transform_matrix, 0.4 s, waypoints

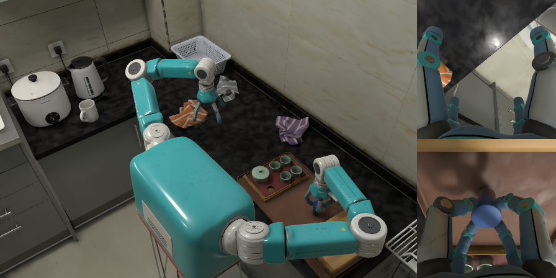R 450 -202 67, 0 0 -100, -64 77 0, 32, tips 0 -23 122, 23 0 122, 0 22 122, -22 0 123. L 339 331 242, 0 1 -100, 0 -100 -1, 126, tips 0 73 123, 73 0 123, 0 -73 123, -73 0 123. Base. Camera -329 -707 1259, 39 61 -69, 81 -59 -7
right matrix: -0.771 -0.637 -0.002 0.450 -0.637 0.771 0.005 -0.202 -0.001 0.005 -1.000 0.067; gripper: 0.032; thumb: 0.000 -0.023 0.122; index: 0.023 0.000 0.122; middle: 0.000 0.022 0.122; ring: -0.022 0.000 0.123
left matrix: 1.000 0.001 0.001 0.339 0.001 -1.000 0.006 0.331 0.001 -0.006 -1.000 0.242; gripper: 0.126; thumb: 0.000 0.073 0.123; index: 0.073 0.000 0.123; middle: 0.000 -0.073 0.123; ring: -0.073 0.000 0.123
base: 0.000 0.000 0.000

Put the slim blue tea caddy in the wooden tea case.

right matrix: -0.771 -0.637 -0.001 0.448 -0.637 0.771 0.005 -0.197 -0.002 0.005 -1.000 0.101; gripper: 0.017; thumb: 0.000 -0.010 0.116; index: 0.003 0.000 0.113; middle: 0.000 0.001 0.112; ring: -0.001 0.000 0.112
